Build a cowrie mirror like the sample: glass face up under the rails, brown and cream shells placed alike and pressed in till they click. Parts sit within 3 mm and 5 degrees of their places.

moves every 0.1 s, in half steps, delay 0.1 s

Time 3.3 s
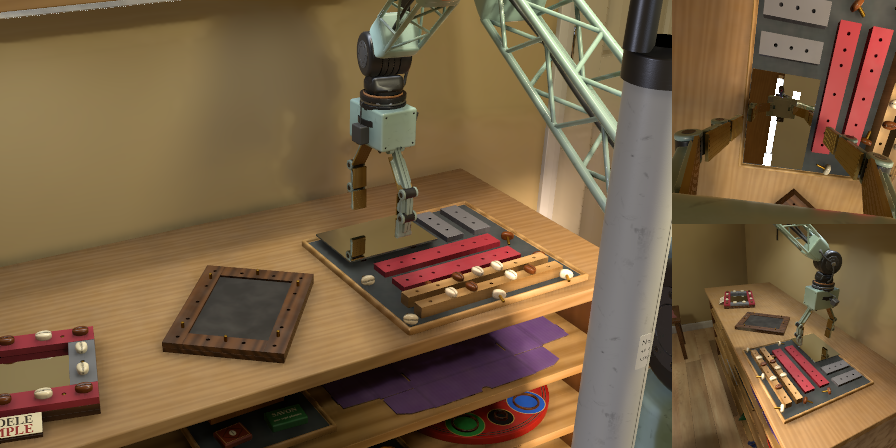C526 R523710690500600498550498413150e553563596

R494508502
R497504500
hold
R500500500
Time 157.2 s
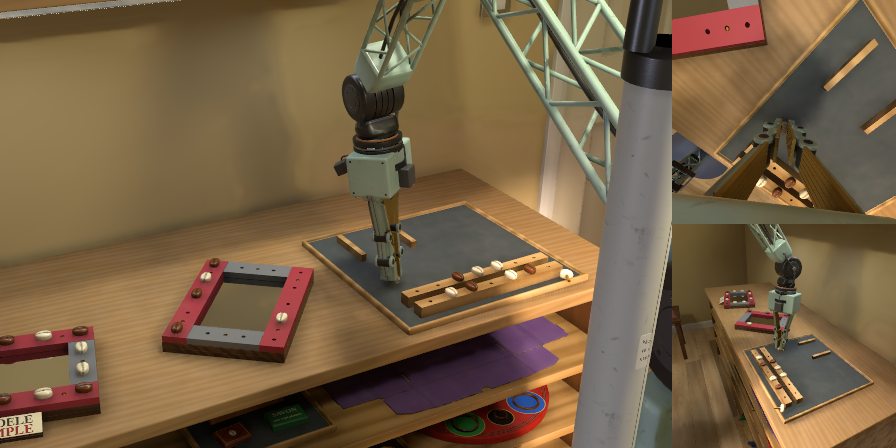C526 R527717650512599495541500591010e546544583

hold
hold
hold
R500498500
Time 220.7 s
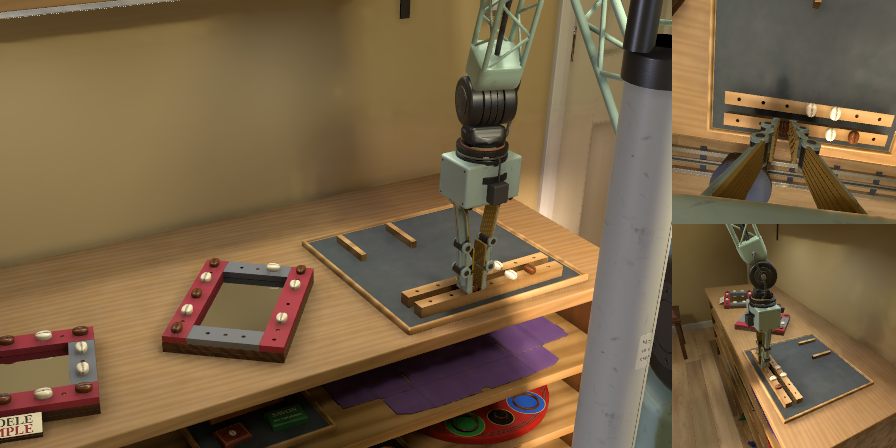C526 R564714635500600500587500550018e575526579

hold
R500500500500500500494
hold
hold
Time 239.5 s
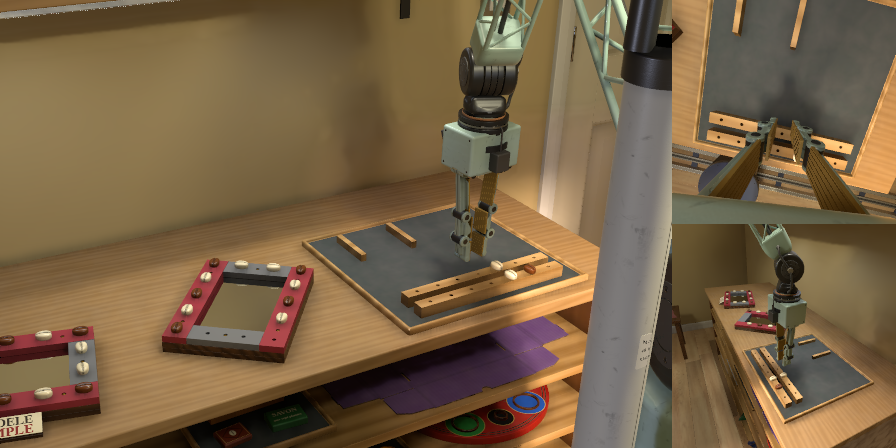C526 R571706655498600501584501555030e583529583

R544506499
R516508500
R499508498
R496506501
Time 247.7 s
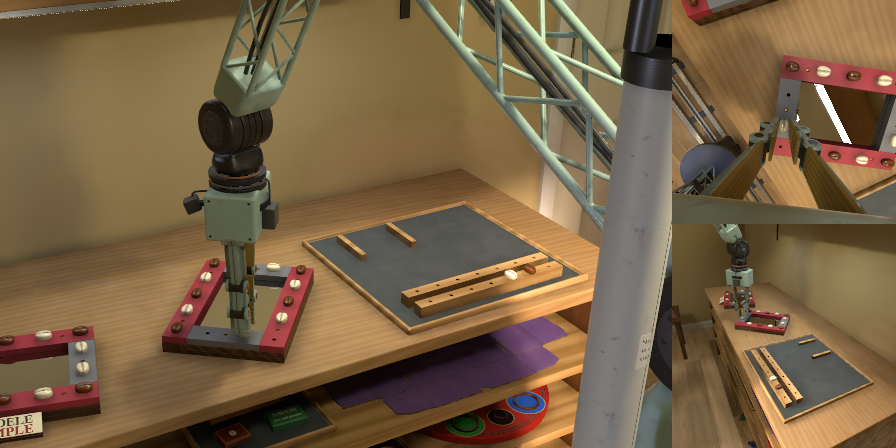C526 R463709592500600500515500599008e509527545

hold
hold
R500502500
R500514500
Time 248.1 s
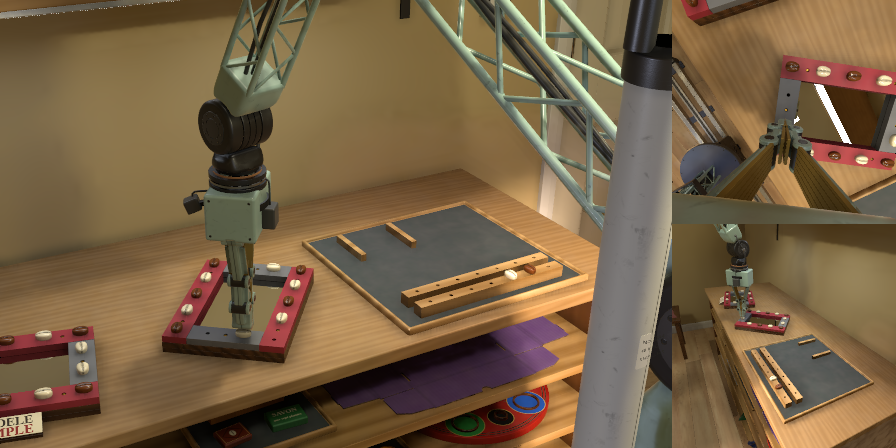C526 R463709592500600500515500599000e509527545

R500528500
R500536500
R501540502
R501542502
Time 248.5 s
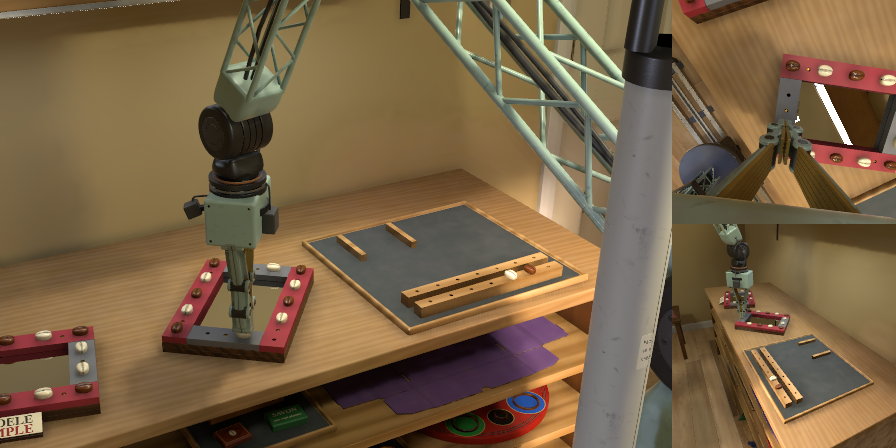C526 R463712592500600500515500599000e508529546

hold
hold
R500518500
R505496503
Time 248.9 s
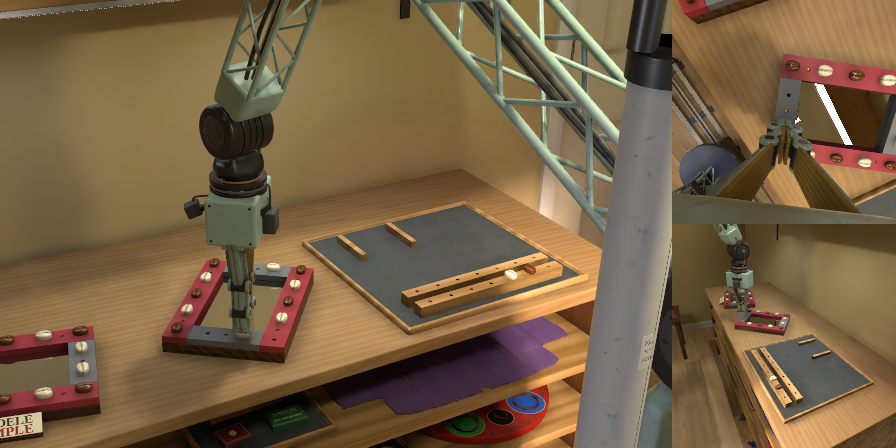C526 R463712592500600500515500599000e508528546

R526484512500506500500
R553476523500512500507
R579482535500518500500
R595492540500520500509
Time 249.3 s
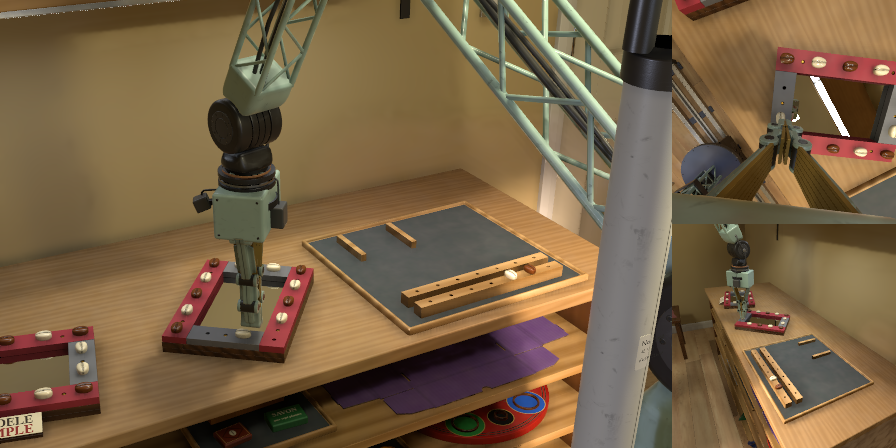C526 R470708596500600500521500598000e515524549

R603500544500520500500
R603500544500522500503
R601500545500522497500
R603500544500522497503
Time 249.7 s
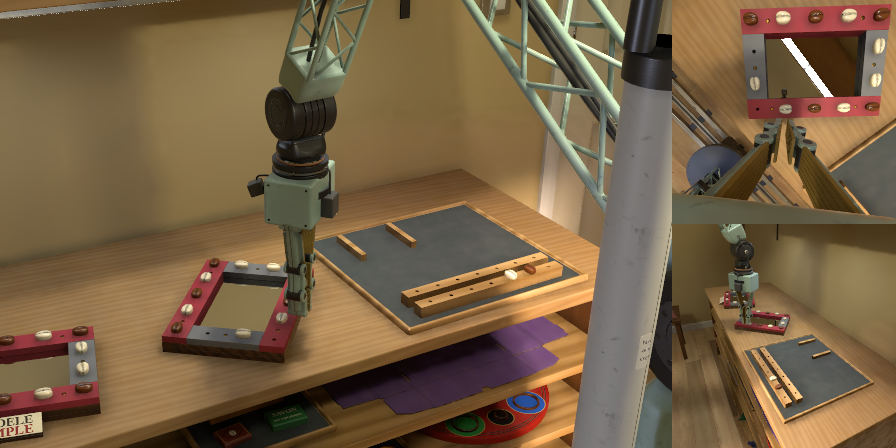C526 R491708605498600500536501593009e529522557

R603500544500522497500
R604500545500522497503
R603500544500522497500
R603500544500522497503
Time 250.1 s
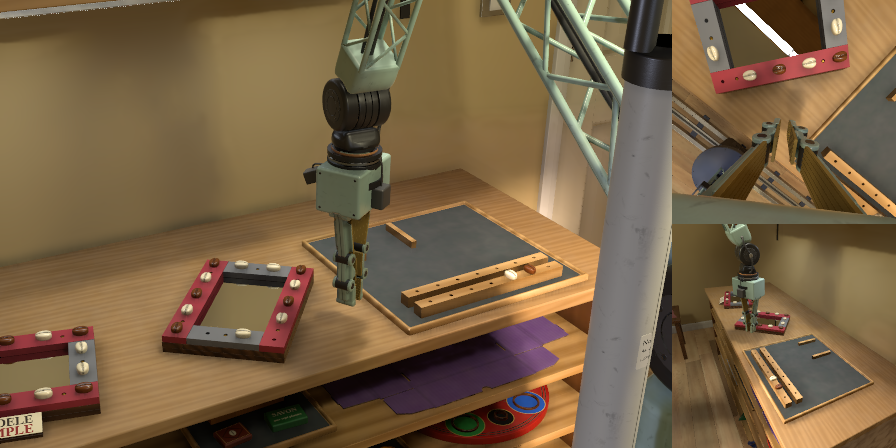C526 R513708615498600500550501586015e543521564

R603500544502522496500
R603502544502520496503
R602500542500520497500
R603500544500522497503
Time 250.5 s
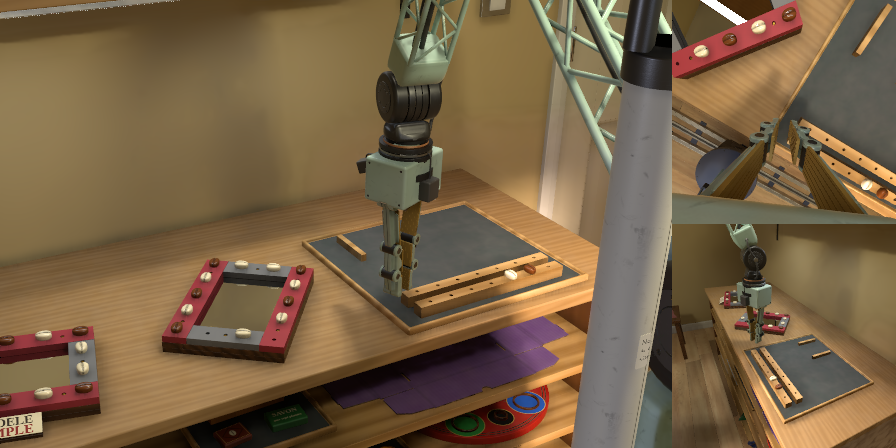C526 R534708624499600500563501578020e558521570

R603502544500522497500
R603500544502522496503
R601500545502522496500
R601500545502522496500
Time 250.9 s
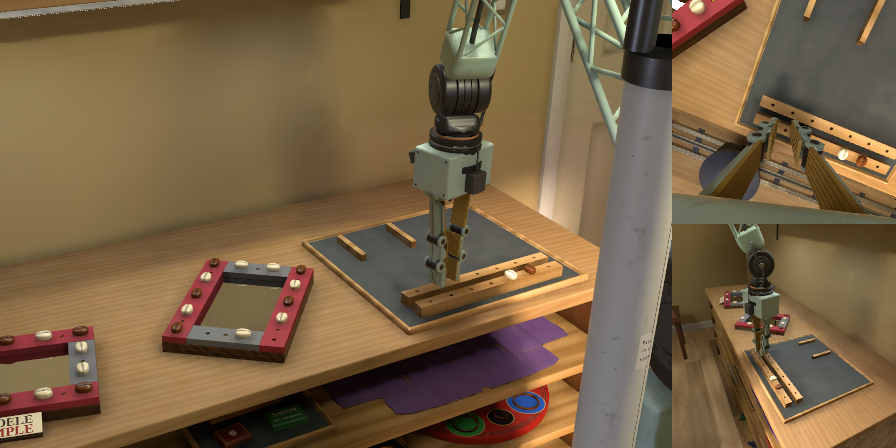C526 R556708634499600499575501566026e573522576

R603496544500522497500
R599490542502520499504
R586490537503518497500
R568496531502514496500
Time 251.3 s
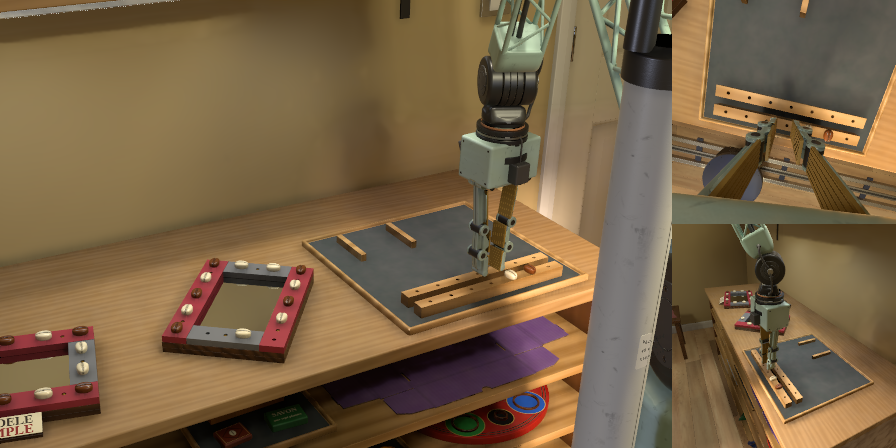C526 R577707643498600499584502554030e587524579

R538504517502508496500
R512510505
R500508500
hold
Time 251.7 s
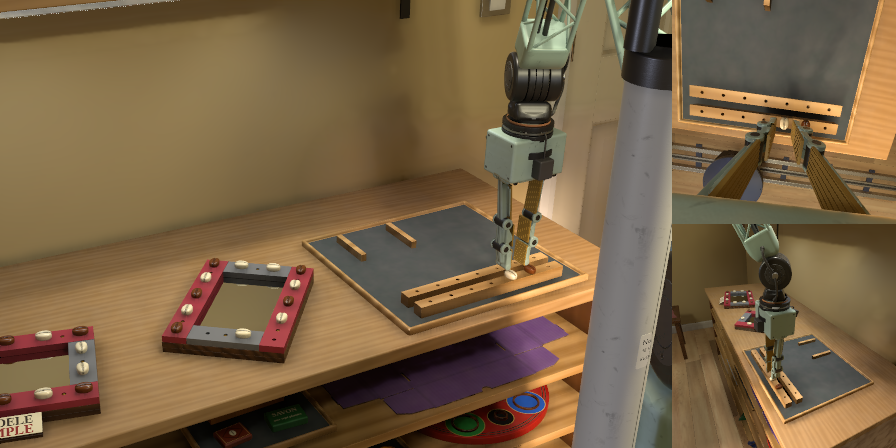C526 R584707646499600500587501549030e590525580

R500502500
hold
hold
R500512500
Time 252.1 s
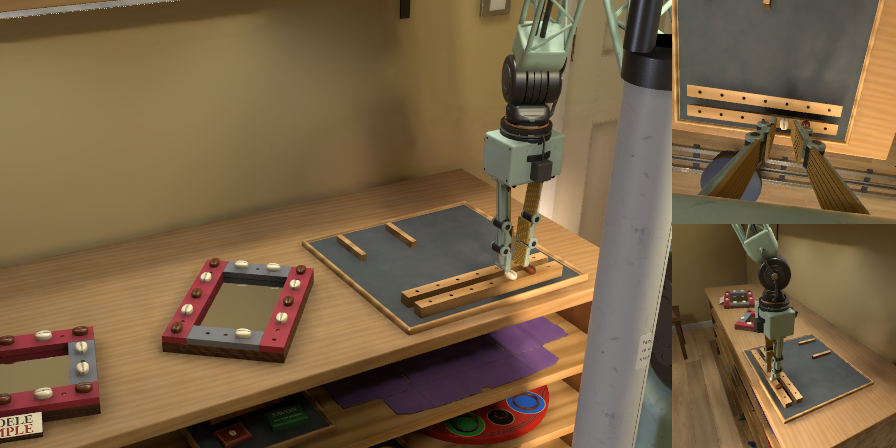C526 R584708646500600500587500550030e589525581

R501524502
R501530502
R500522500
R500512500
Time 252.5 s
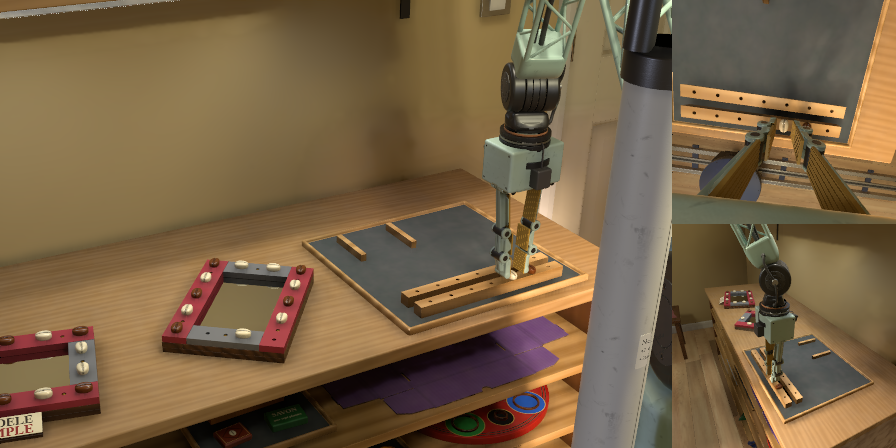C526 R584713646500600500587500550030e589529583

R500506500
R500502500
R500500500500500500484
hold
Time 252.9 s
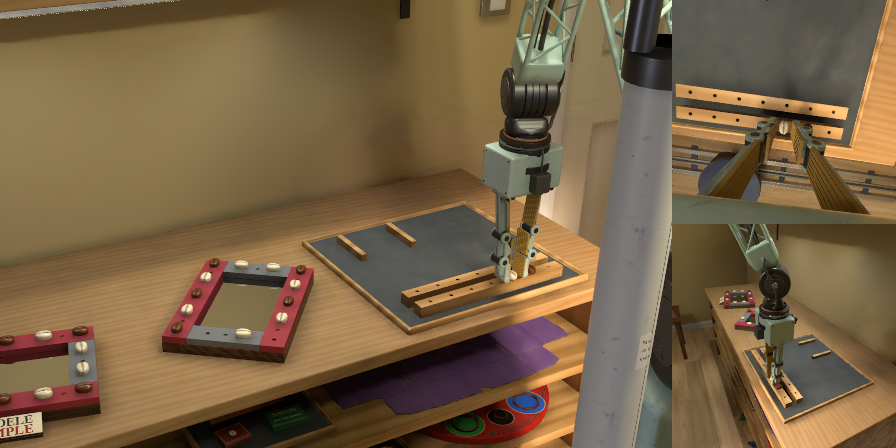C526 R584714646500600500587500550029e589529584

R500500500
hold
hold
R500500500500500500494
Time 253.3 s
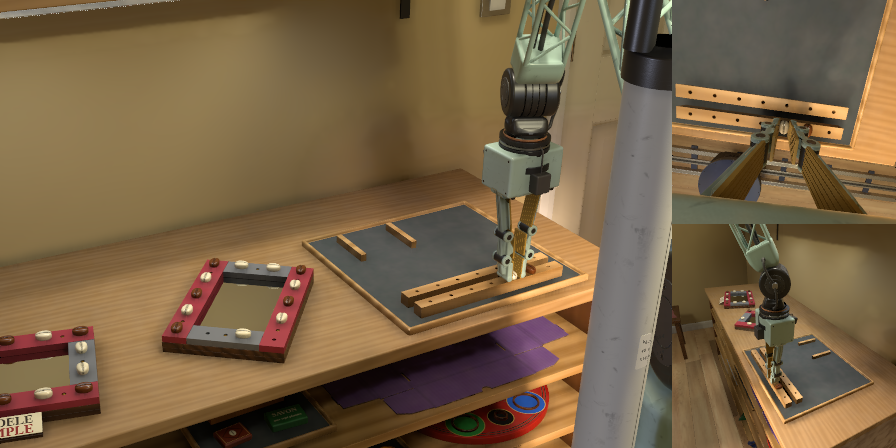C526 R584714646500600500587500550017e589529584

hold
hold
R500482500
R499464498
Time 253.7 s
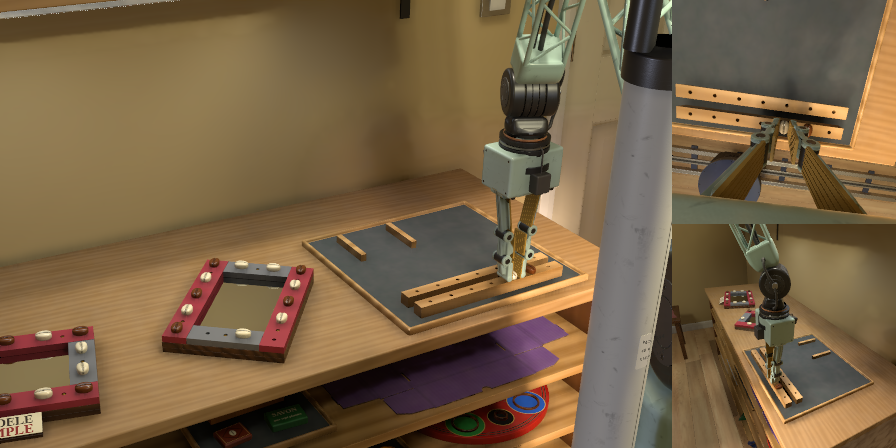C526 R584713647500600500587500550017e589528583

R495450497
R483450496500498500500
R452464483497490500500
R419480472497484500500
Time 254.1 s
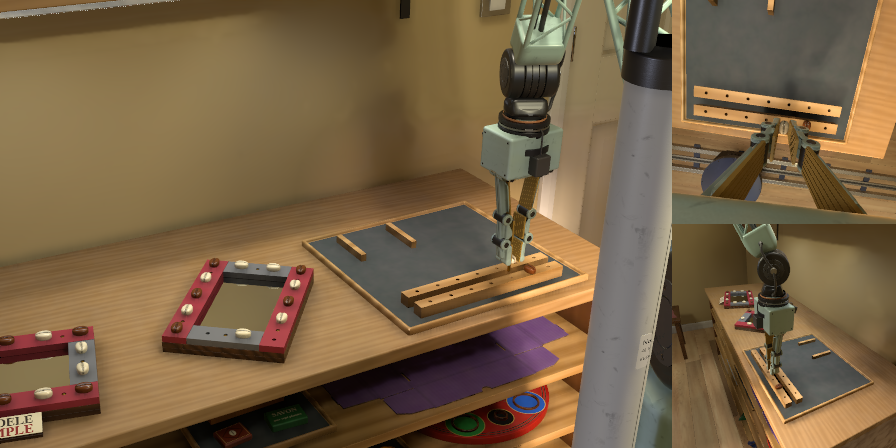C526 R580703645499600501585500552017e587522577

R396494465499482498500
R391498461500480500500
R391500461500480503500
R393502460498480504500
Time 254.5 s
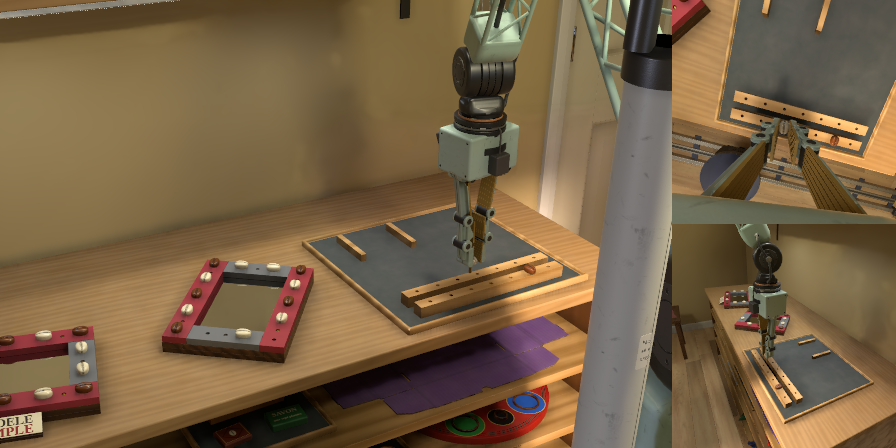C526 R558702637501600501577498564017e571519573

R392500463498480504500
R392498463498480501500
R392498463498480501500
R391500461498480504500
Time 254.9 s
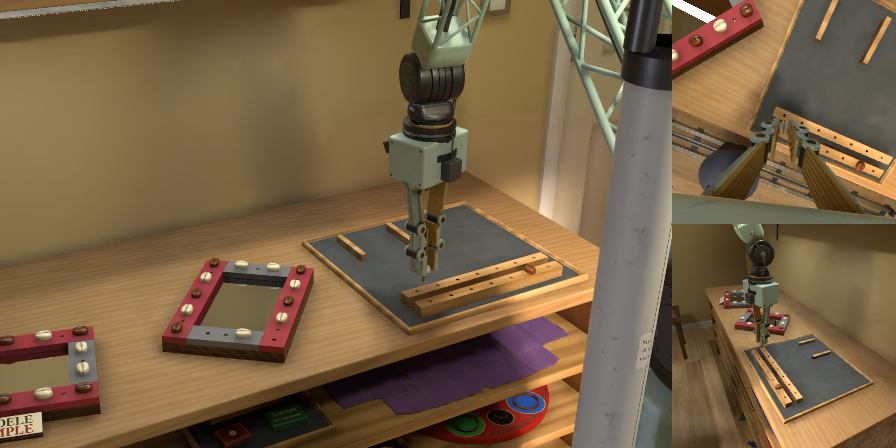C526 R535702628502600501567498574017e556519568

R391500461498480504500
R391500461498480504500
R391500461500480503500
R392500463500480503500
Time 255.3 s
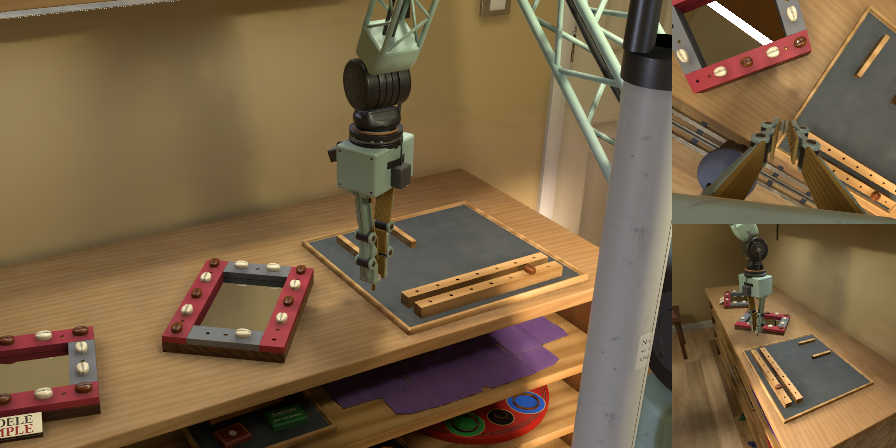C526 R512702620501600501555499583017e542519562

R392500463500480503500
R392500463498482504500
R391500461498482504500
R392500463498480504500
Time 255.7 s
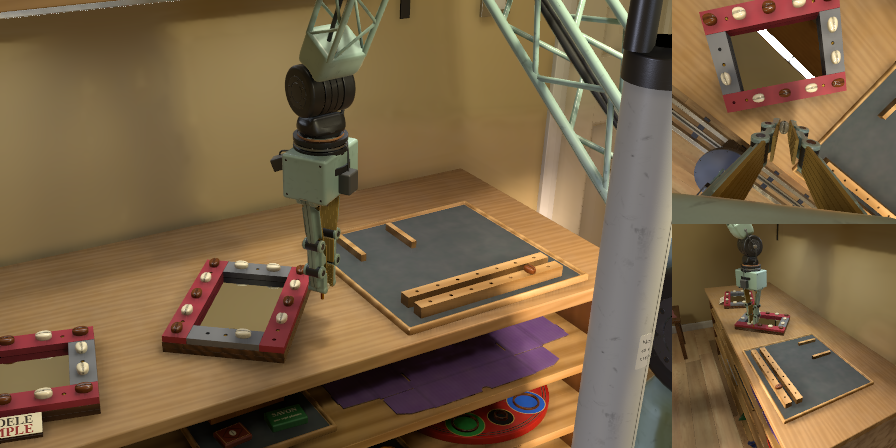C526 R490702612501600501543499590017e528521555

R391502461498480501500
R392502463500480503500
R391500461500480503500
R394498462500480503500
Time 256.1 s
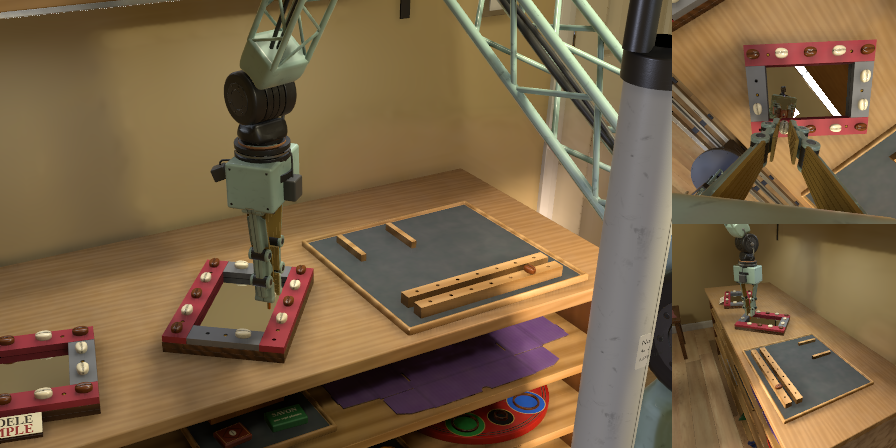C526 R467702603501600500529499596017e514525548

R395500463500480503500
R402504465498482504500
R427508476498488504500
R457512487500492503500
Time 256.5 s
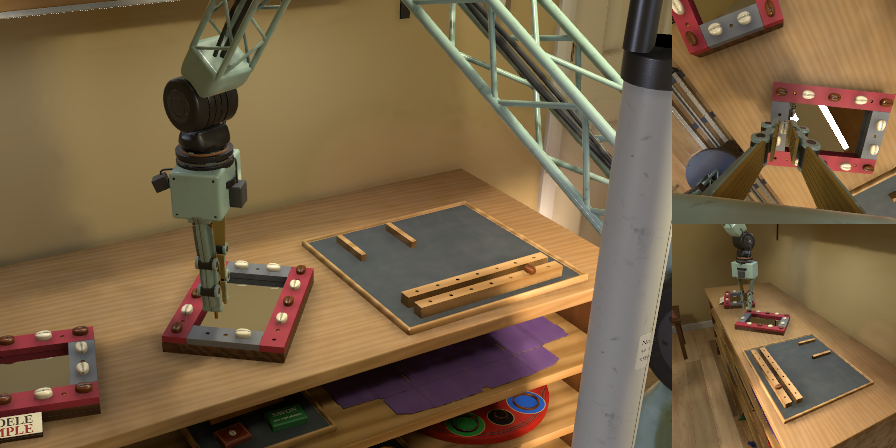C526 R448702596502600500517500598017e503529542

R482514494
R497512500
R501508502500500503500
hold
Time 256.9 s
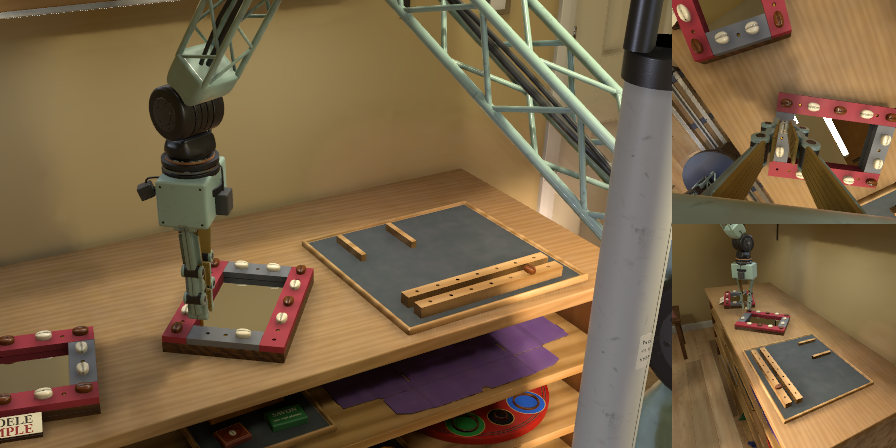C526 R445705595500600500516500599017e502531543

hold
R500500500
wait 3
R510502499
R517506499
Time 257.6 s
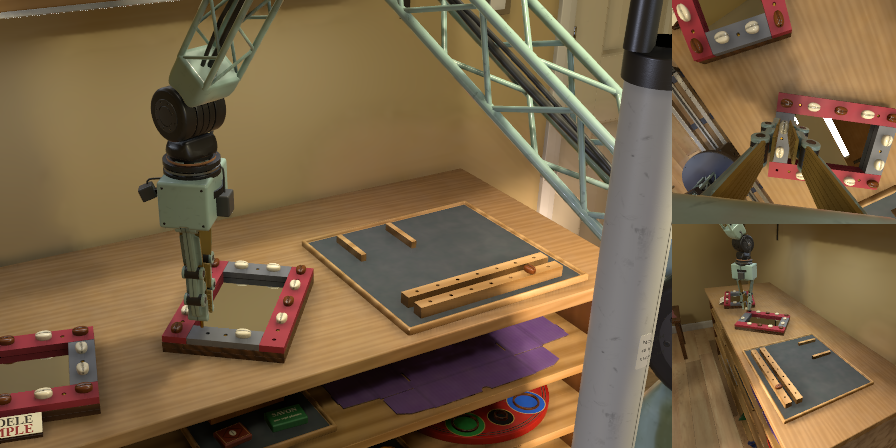C526 R446705595500600500516500599017e502531543

R514512498
R504518499
R499526498
R499530498
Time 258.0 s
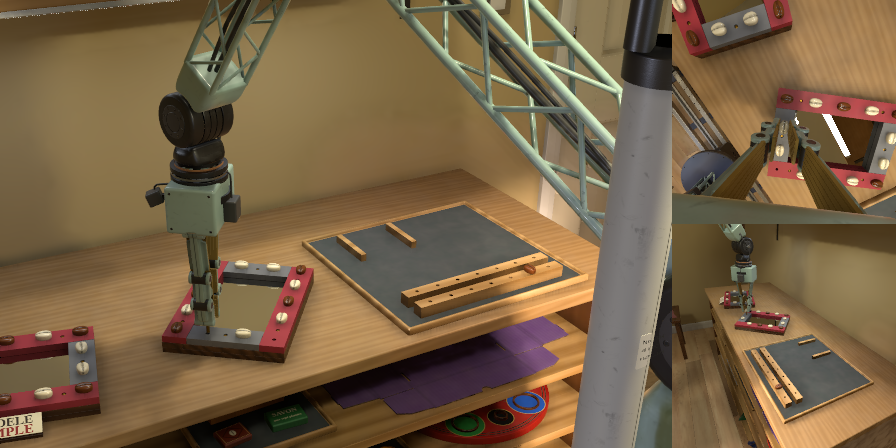C526 R447709595500600500516500599017e502533544

R500528500
R500520500501500502510
R500508500501500502507
R500502500
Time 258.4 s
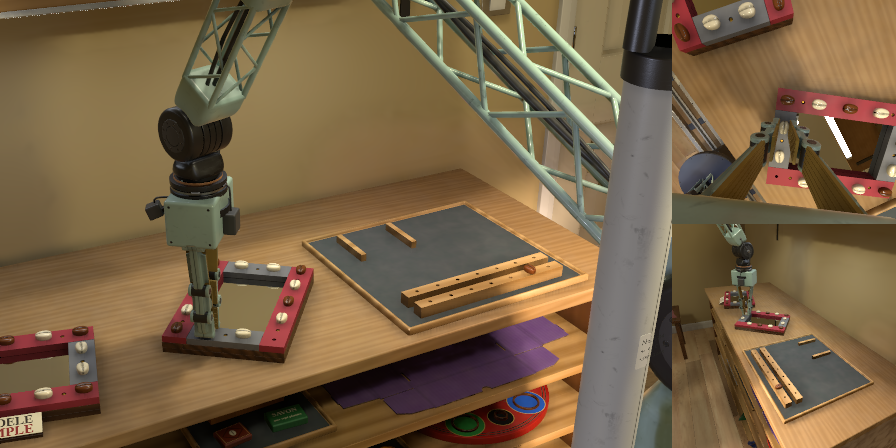C526 R447713595500600500516500599028e500535545

hold
hold
hold
R500484500
R500472500500500500475
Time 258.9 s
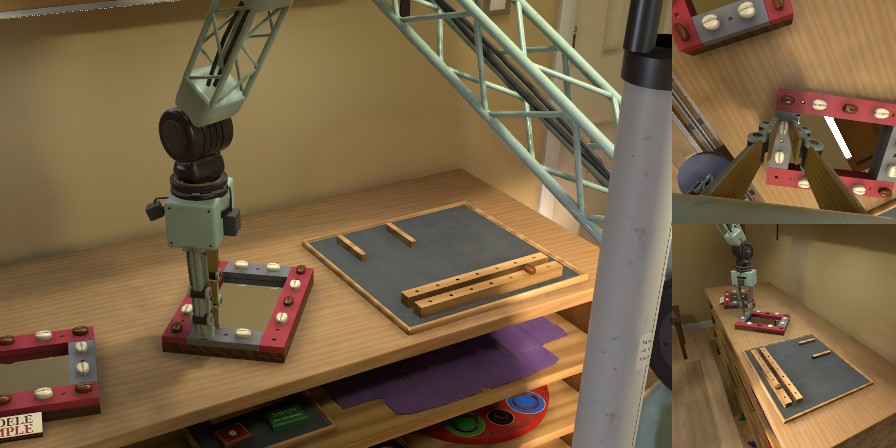C526 R447713595500600500516500599024e501535545

R500474500
hold
hold
R500502500
